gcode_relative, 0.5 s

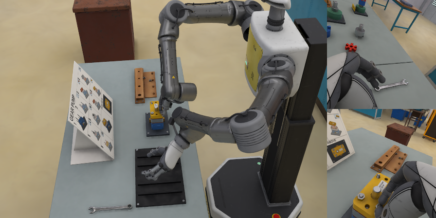R 527 39 114, 34 5 -94, 18 -98 2, 0, tips 18 39 123, 19 62 124, 7 47 80, -11 44 71. L 596 382 158, 76 -27 -59, -18 -96 21, 68, tips 12 -9 134, 26 -93 135, 7 -93 135, -11 -44 71. Base. Camera 555 1336 1279, -2 -75 -66, -100 6 -3

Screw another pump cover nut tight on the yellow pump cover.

T1 G91 G1 X0.6 Y1.3 Z-0.6 A0.0 B0.2 C-61.1 S0.0
T1 M100 (thumb) 0.7 4.4 -1.2
T1 M100 (index) 0.9 -5.0 -1.9
T1 M100 (middle) 0.1 -0.2 -6.1
T1 M100 (ring) 0.0 0.0 -4.8
T2 G91 G1 X0.3 Y0.5 Z-0.4 A0.0 B0.0 C0.0 S68.0
